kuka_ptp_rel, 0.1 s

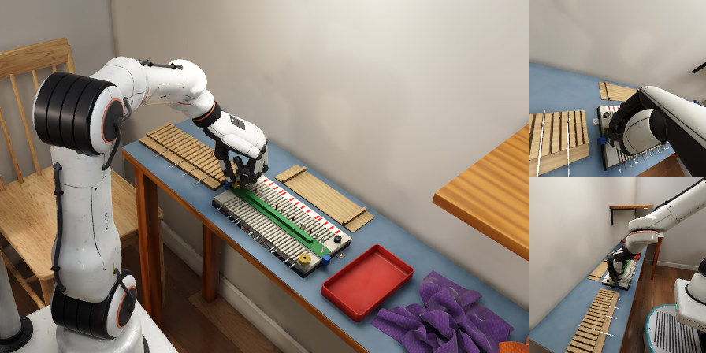R joints -36 -1 120 -60 64 73, 515 187 63, -1 -1 -100, 85 -52 -1, 7, tips 21 51 177, 34 81 178, 9 77 176, -14 57 94, -30 56 84. Torso joints 339. Base. Camera -182 -648 936, 53 57 -62, 77 -63 8

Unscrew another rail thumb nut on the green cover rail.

PTP_REL {A1 1.47, A2 -1.65, A3 1.29, A4 3.05, A5 -4.61, A6 -5.84}
GRIP(15.1)
